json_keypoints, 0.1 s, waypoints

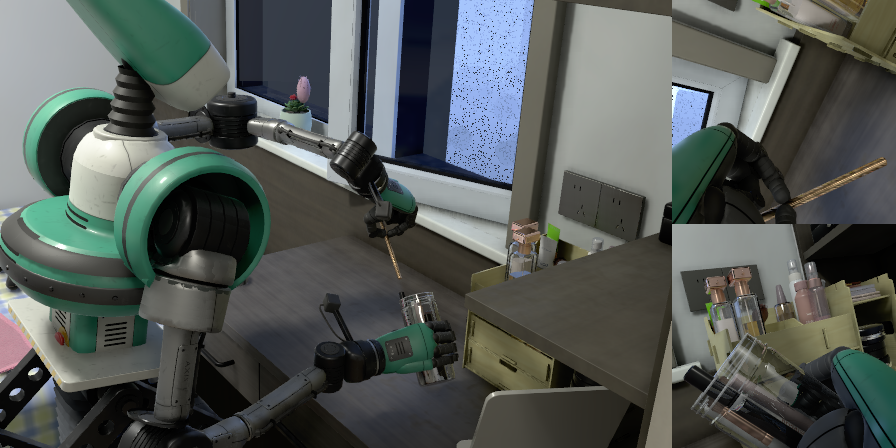R 501 -188 94, 86 32 -39, 49 -71 51, 28, tips 16 21 123, 21 68 124, 5 59 124, -12 64 121, -27 78 108. L 504 -39 229, 10 43 -90, -98 21 -1, 0, tips 18 -36 106, 19 -52 108, 7 -44 66, -10 -42 59, -21 -40 54. Base. Camera -364 -1079 781, 55 75 -37, 82 -58 3
{"right": {"points": [397.3, -226.5, 140.6, 489.4, -171.1, 82.1, 512.8, -204.8, 106.4], "thumb": [16.2, 20.7, 122.6], "index": [20.9, 67.8, 124.2], "middle": [4.7, 59.0, 124.3], "ring": [-11.9, 63.9, 120.6], "little": [-26.6, 77.8, 108.5]}, "left": {"points": [492.1, -90.3, 337.1, 493.9, -37.0, 229.2, 513.5, -41.1, 229.3], "thumb": [17.6, -35.7, 106.5], "index": [18.9, -52.3, 108.4], "middle": [6.7, -44.3, 66.3], "ring": [-9.9, -41.8, 59.2], "little": [-21.5, -40.3, 53.6]}, "base": [0.0, 0.0, 0.000]}

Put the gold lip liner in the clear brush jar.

{"right": {"points": [397.0, -226.6, 140.3, 492.6, -175.9, 85.9, 508.7, -199.2, 102.4], "thumb": [17.4, 49.5, 115.6], "index": [20.8, 52.3, 120.1], "middle": [4.8, 50.1, 120.6], "ring": [-11.4, 57.1, 118.5], "little": [-27.1, 76.4, 108.8]}, "left": {"points": [487.8, -119.2, 347.1, 489.3, -69.4, 237.5, 508.9, -73.5, 237.8], "thumb": [17.7, -38.6, 105.3], "index": [19.0, -49.1, 106.3], "middle": [5.9, -44.4, 67.6], "ring": [-10.1, -42.6, 58.3], "little": [-21.5, -40.1, 54.5]}, "base": [0.2, 0.2, 0.000]}
